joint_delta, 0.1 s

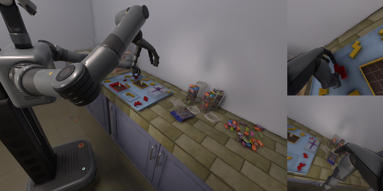R joints 81 78 -44 97 -98 88 -143, 567 -205 1119, 1 0 -100, 100 0 1, 96, tips 17 -11 123, 29 104 124, 6 105 125, -18 105 121. L joints 54 37 -45 56 30 -66 58, 770 330 785, -1 2 -100, -87 -49 0, 17, tips 17 -23 108, 26 -68 109, 6 -44 67, -13 -42 60. Torso joints 545. Base. Camera 257 -792 1345, 41 74 -54, 90 -44 8

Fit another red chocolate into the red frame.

Rt500500501i500500500m500499500r500500500 L501533519565527466471485t501493498i499509497m500500498r500499498
